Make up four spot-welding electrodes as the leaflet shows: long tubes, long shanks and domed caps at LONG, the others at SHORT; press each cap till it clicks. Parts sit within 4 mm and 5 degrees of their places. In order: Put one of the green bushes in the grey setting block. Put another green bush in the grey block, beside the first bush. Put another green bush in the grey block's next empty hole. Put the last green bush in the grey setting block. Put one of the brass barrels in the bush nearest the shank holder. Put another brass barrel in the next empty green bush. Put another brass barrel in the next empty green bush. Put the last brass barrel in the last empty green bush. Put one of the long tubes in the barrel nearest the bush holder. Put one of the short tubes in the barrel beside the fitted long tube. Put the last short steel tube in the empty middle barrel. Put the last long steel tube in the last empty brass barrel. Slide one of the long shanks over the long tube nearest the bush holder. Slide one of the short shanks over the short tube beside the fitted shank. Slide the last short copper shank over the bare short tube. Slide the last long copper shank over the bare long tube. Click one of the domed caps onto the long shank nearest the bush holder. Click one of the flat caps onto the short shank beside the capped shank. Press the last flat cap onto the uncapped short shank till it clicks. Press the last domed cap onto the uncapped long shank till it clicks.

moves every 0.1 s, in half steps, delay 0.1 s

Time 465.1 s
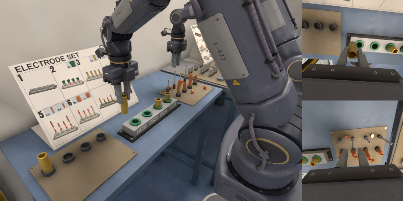C530 R531578476500600500563500578026e595489442 L478577387500600500563500578024e515485325

L576508562
L569518556
L548526539
L525526519
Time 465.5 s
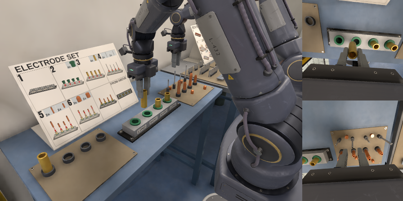C530 R531578476500600500563500578026e595489442 L494581400500600500563501578024e517485334

L511516504
hold
L500498497
hold
hold
